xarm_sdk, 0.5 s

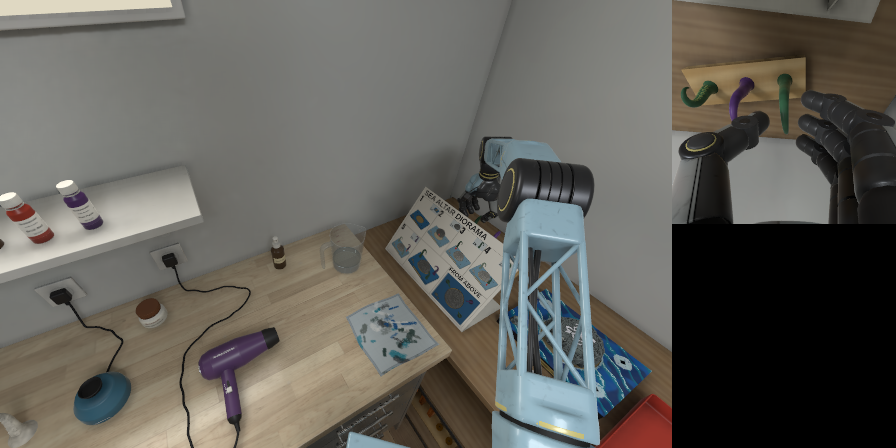R 984 -106 185, 11 -12 -99, 72 69 -1, 33, tips 0 -29 176, 30 28 178, 0 27 178, -30 27 178. Base. Camera 22 222 896, 73 17 -66, 23 -97 0
arm.set_servo_cartesian([984.0, -105.9, 184.8, -179.6, 9.6, 134.0])
arm.set_gripper_position(187)
arm.move_thumb(0.0, -29.5, 175.8)
arm.move_index(30.3, 27.5, 177.8)
arm.move_middle(0.0, 27.3, 178.3)
arm.move_ring(-30.3, 27.3, 177.9)
base.move(0.0, 0.0, 0.0)

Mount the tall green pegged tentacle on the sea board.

arm.set_servo_cartesian([987.6, -112.3, 128.6, -179.7, 9.7, 134.0])
arm.set_gripper_position(185)
arm.move_thumb(0.0, -29.2, 175.4)
arm.move_index(30.3, 27.9, 178.0)
arm.move_middle(0.0, 27.3, 178.6)
arm.move_ring(-30.3, 27.9, 178.1)
